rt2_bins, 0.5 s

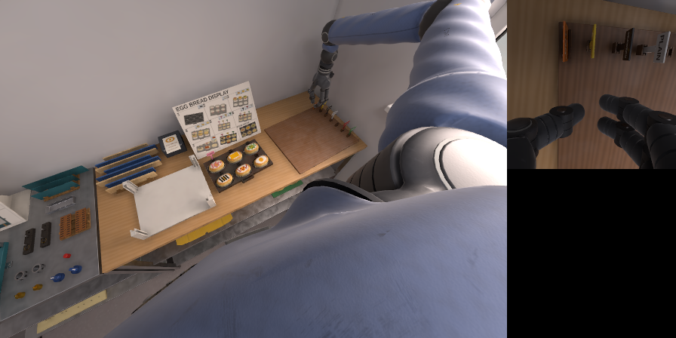R 683 -814 125, -8 1 -100, -100 0 8, 16, tips 0 -20 177, 15 19 178, -15 19 178. Base. Head -31 60. Camera 113 -45 863, 43 -25 -87, -51 -86 0

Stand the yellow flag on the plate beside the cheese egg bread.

0 128 66 127 128 128 128 228 128 128 128 128 128 128 128 128 128 128 128 128 128 128
